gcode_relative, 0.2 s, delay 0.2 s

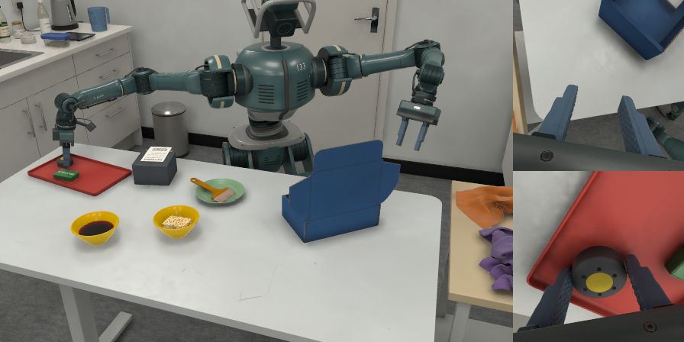R -34 -761 23, 1 -18 -98, 100 10 0, 56. L 513 262 183, 26 -37 -89, -82 -58 1, 45. Base. Camera 1720 -516 811, -86 22 -46, 26 97 -2

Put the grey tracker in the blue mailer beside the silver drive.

T1 G91 G1 X-0.1 Y1.1 Z13.5 A0.0 B0.0 C0.0 S49.3
